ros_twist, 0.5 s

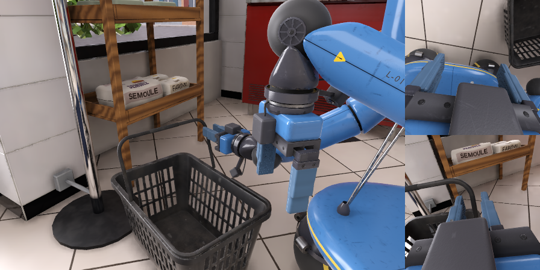R 381 -500 362, 42 -91 -1, -91 -42 0, 30. L 386 -56 451, 0 0 -100, 0 -100 0, 94. Camera 582 275 691, -20 -90 -40, -98 22 -1

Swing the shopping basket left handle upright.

right_twist: {linear: {x: 0.016, y: -0.037, z: -0.003}, angular: {x: 0.17, y: 0.07, z: 0.01}}
right_gripper: {position: 0.030}
left_twist: {linear: {x: 0.000, y: 0.000, z: 0.000}, angular: {x: 0.00, y: 0.00, z: 0.00}}
left_gripper: {position: 0.094}
